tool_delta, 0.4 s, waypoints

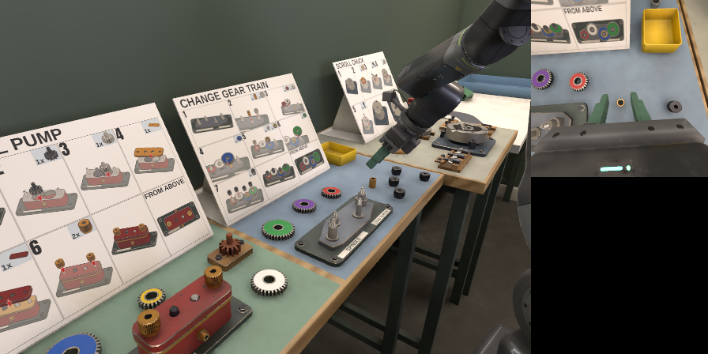R 281 365 886, -44 83 35, 63 0 78, 38. Camera 442, 0 42 91, 100 1 0

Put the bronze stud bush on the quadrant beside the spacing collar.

R470501543499500500500
